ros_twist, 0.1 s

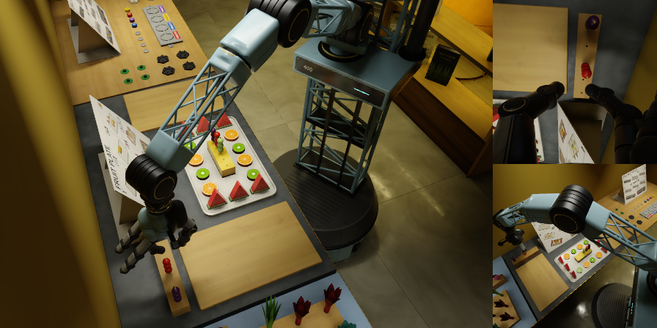R 921 6 165, -2 0 -100, 88 -48 -2, 32, tips 0 -29 176, 30 125 157, 0 27 179, -30 125 157. Base. Camera 1249 510 1129, -52 -41 -75, -62 79 0

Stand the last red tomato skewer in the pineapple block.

twist: {linear: {x: 0.058, y: -0.009, z: -0.054}, angular: {x: 0.00, y: 0.00, z: 0.00}}
gripper: {position: 0.032}
thumb: {thumb_x: 0.000, thumb_y: 0.000, thumb_z: 0.000}
index: {index_x: 0.000, index_y: 0.000, index_z: 0.000}
middle: {middle_x: 0.000, middle_y: 0.000, middle_z: 0.000}
ring: {ring_x: 0.000, ring_y: 0.000, ring_z: 0.000}
cmd_vel: {linear: {x: 0.000, y: 0.000}, angular: {z: 0.00}}
